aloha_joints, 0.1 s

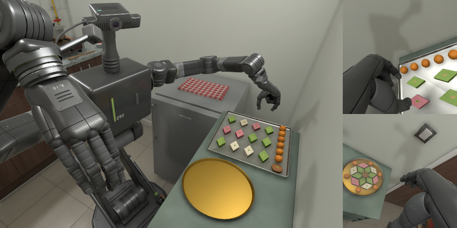R joints 121 55 -60 94 -94 113 -144, 423 -320 399, 0 0 -100, 100 0 0, 96, tips 15 -12 123, 21 106 124, 4 106 125, -13 107 122, -28 104 102. L joints 76 76 -54 102 60 -87 51, 485 477 145, 0 0 -100, -86 -52 0, 28, tips 15 -17 124, 15 -76 125, 6 -44 75, -10 -40 66, -22 -39 60. Torso joints 277. Base. Camera 669 -420 655, -53 63 -57, 76 66 2
[1.327, 1.324, -0.946, 1.778, 1.048, -1.522, 0.898, 0.29, 0.015, -0.017, 0.124, 0.015, -0.076, 0.125, 0.006, -0.044, 0.075, -0.010, -0.040, 0.066, -0.022, -0.039, 0.060, 2.106, 0.965, -1.039, 1.633, -1.649, 1.972, -2.515, 1.00, 0.015, -0.012, 0.123, 0.021, 0.106, 0.124, 0.004, 0.106, 0.125, -0.013, 0.107, 0.122, -0.028, 0.104, 0.102, 0.277, 0.000, 0.000, 0.000]

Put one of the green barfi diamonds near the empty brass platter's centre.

[1.246, 1.279, -0.985, 1.689, 0.954, -1.439, 0.975, 0.29, 0.015, -0.017, 0.124, 0.015, -0.076, 0.125, 0.006, -0.044, 0.075, -0.010, -0.041, 0.066, -0.022, -0.039, 0.060, 2.106, 0.965, -1.039, 1.633, -1.649, 1.972, -2.516, 1.00, 0.015, -0.012, 0.123, 0.021, 0.106, 0.124, 0.004, 0.106, 0.125, -0.013, 0.107, 0.122, -0.028, 0.104, 0.102, 0.277, 0.000, 0.000, 0.000]
